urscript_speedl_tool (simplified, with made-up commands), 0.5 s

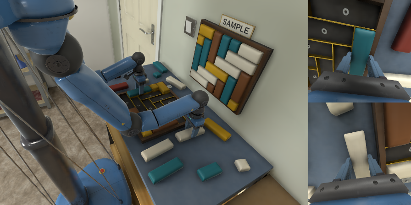R 220 709 584, 0 100 0, -42 0 91, 48. L -68 698 909, 1 100 1, -47 0 88, 49. Base. Camera 741, 3 66 75, 100 -4 0

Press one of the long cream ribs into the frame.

right: speedl(in_tool([0.000, 0.000, -0.001, 0.00, 0.00, 0.00]), a=5)
right: rq_move(153)
left: speedl(in_tool([-0.004, -0.001, -0.019, 0.00, 0.00, 0.00]), a=5)
left: rq_move(98)
set_base([0.000, 0.000, 0.000])
